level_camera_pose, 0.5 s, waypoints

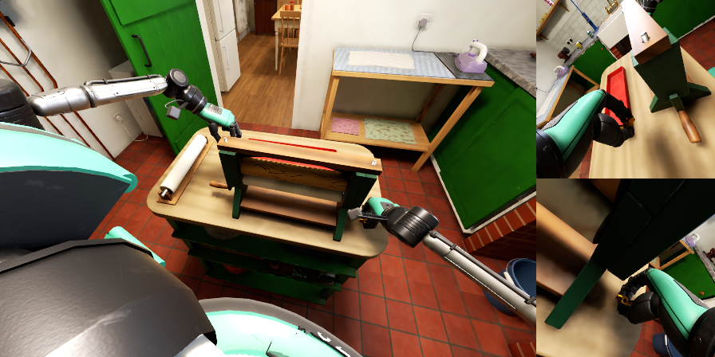R 288 546 299, 1 100 5, 24 -5 97, 11, tips 15 37 124, 24 61 125, 6 64 125, -10 43 56, -22 42 51. L -139 418 519, 4 100 0, -100 4 -1, 10, tips 15 -33 124, 24 -56 126, 6 -61 126, -10 -43 56, -21 -41 51. Base. Head 32 47. Camera 561, -1 75 66, 100 2 0
R572637325501600505524495597011t500500500i500500500m500500500r500500500l500500500 L465605380504600500400504499010t500500500i500500500m500500500r500500500l500500500 B500500500 E500500

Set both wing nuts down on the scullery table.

R572637325501600505524495597000t501507498i499496499m500497499 L465632380504600501400504499000t501492498i499504499m500504499l500500499
